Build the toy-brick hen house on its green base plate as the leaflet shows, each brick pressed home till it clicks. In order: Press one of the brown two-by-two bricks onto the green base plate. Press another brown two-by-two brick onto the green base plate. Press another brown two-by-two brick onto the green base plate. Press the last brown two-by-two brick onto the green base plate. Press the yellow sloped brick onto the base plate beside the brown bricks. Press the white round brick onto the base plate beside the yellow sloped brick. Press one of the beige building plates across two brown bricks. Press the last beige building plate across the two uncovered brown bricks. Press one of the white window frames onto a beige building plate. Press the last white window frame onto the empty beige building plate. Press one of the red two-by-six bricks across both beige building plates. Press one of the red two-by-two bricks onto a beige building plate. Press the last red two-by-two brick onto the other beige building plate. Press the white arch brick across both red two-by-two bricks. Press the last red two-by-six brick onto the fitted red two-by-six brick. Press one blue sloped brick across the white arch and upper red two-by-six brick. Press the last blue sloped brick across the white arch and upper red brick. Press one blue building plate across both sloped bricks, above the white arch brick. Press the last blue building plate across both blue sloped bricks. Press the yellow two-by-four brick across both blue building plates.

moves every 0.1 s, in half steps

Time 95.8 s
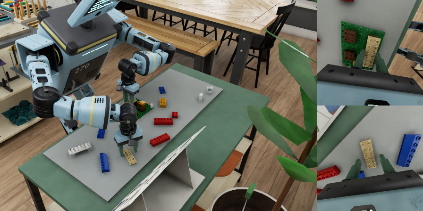C537 R475727460500600500412500453054e399660459 L467724547500600500421500561031e515677607

L500512502
L500510500
L500512500
L500518500
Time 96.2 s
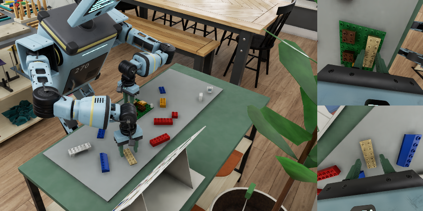C537 R475727460500600500412500453054e399660459 L467726548500600500421500561031e515678608

L500526500
L500534500
L500530500500500502500
L500526500
